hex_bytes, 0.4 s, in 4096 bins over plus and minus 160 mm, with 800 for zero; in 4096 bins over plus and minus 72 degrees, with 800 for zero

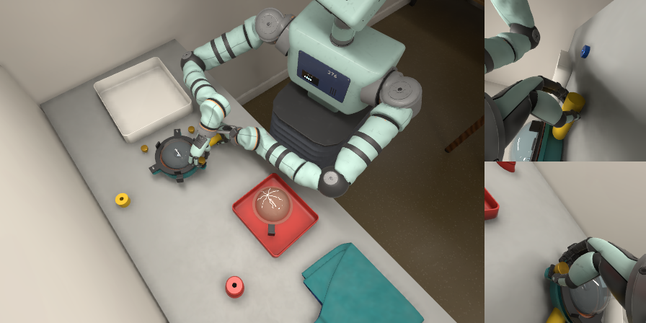R -127 893 493, 1 100 1, -67 2 -74, 22, tips 13 21 104, 18 56 105, 2 56 106. L -93 955 622, -54 84 -1, 57 35 -74, 25, tips 16 -20 104, 21 -58 106, 8 -58 105. Base. Camera 979, 1 88 48, 100 -1 0

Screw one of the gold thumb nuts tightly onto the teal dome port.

7F27F48017FA7F327097080B7D980080283F80180D84D8038037FA801800800800DEB800800800800800800800800800800800800
